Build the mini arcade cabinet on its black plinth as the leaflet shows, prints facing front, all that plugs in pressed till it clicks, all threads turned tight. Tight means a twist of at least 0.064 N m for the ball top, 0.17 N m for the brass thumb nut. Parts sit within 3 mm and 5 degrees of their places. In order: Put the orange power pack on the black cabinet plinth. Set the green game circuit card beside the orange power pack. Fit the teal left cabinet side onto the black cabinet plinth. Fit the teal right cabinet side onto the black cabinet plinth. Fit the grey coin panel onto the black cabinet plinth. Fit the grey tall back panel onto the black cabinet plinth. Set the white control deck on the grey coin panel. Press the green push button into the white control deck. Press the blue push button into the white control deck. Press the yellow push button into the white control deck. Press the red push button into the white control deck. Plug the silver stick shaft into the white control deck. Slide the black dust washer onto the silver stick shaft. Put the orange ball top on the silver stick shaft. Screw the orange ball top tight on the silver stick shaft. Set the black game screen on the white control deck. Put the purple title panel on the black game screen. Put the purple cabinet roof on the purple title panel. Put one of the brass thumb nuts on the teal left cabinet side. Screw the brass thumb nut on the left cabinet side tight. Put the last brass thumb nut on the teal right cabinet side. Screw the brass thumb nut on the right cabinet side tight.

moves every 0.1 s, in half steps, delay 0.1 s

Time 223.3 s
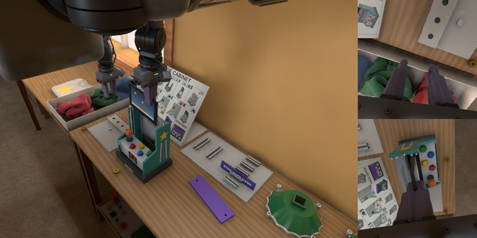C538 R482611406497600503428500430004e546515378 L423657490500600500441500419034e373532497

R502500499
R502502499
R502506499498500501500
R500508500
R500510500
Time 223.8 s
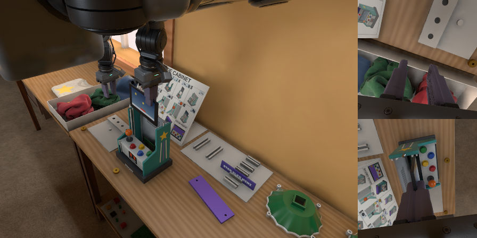C538 R482612406497600502428500430004e547516378 L423657490500600500441500419034e373532497

R499510498
R501508497
R505504496
R504502499499500498500
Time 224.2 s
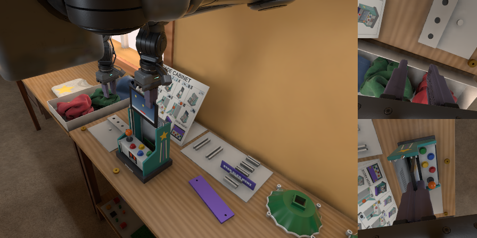C538 R482614406497600502428499430004e546517378 L423657490500600500441500419034e373532497

R500504500497500497500
R497508503494500495500
R497508503496500495500
R497504503497500497500
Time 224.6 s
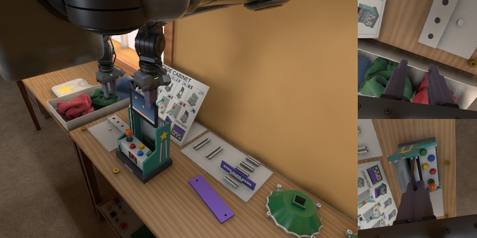C538 R482616406499600500428500430004e545518380 L423657490500600500441500419034e373532497

hold
R500500500
hold
hold
R500510500
